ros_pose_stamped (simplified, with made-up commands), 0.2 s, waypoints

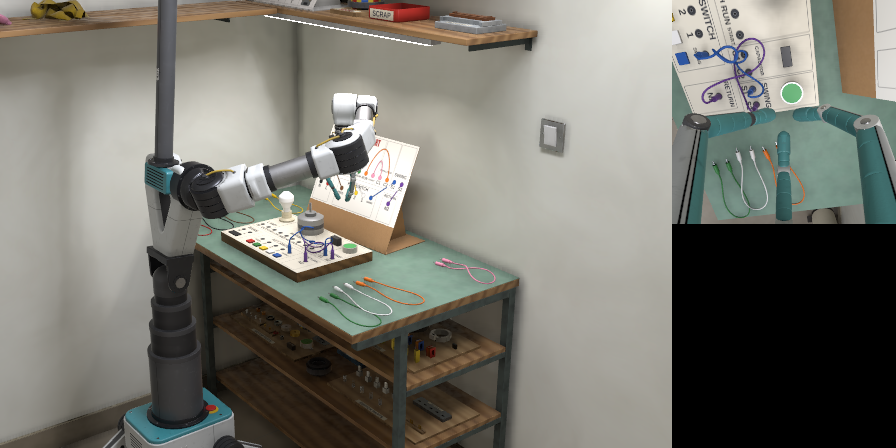R 562 -140 1042, 0 0 -100, 77 -64 0, 23, tips 0 -18 199, 15 9 199, -16 9 199. Base. Camera -1127 -2284 1935, 57 74 -34, 79 -61 0
pose: {position: {x: 0.5616, y: -0.1403, z: 1.0423}, orientation: {x: 0.906, y: 0.423, z: 0.001, w: 0.001}}
gripper: {position: 0.0228}
thumb: {thumb_x: 0.0000, thumb_y: -0.0175, thumb_z: 0.1994}
index: {index_x: 0.0155, index_y: 0.0093, index_z: 0.1990}
middle: {middle_x: -0.0155, middle_y: 0.0087, middle_z: 0.1993}
base: {forward: 0.0000, left: 0.0000, turn_left: 0.000}

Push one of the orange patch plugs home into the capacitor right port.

pose: {position: {x: 0.5535, y: -0.1591, z: 1.0385}, orientation: {x: 0.899, y: 0.437, z: 0.001, w: 0.001}}
gripper: {position: 0.0226}
thumb: {thumb_x: 0.0000, thumb_y: -0.0178, thumb_z: 0.1995}
index: {index_x: 0.0152, index_y: 0.0093, index_z: 0.1989}
middle: {middle_x: -0.0154, middle_y: 0.0094, middle_z: 0.1993}
base: {forward: 0.0000, left: -0.0001, turn_left: 0.000}
